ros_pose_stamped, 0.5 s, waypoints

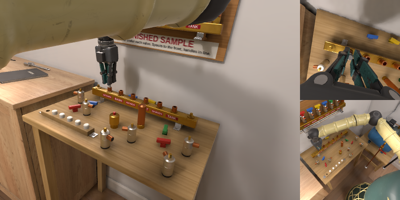R 727 279 872, 12 3 -99, 28 -96 1, 14. Camera 283 -379 1131, 68 61 -40, 70 -71 9
pose: {position: {x: 0.7272, y: 0.2788, z: 0.8720}, orientation: {x: -0.988, y: -0.141, z: -0.060, w: 0.005}}
gripper: {position: 0.0138}

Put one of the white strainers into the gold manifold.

pose: {position: {x: 0.7267, y: 0.2786, z: 0.8631}, orientation: {x: -0.988, y: -0.141, z: -0.060, w: 0.006}}
gripper: {position: 0.0094}
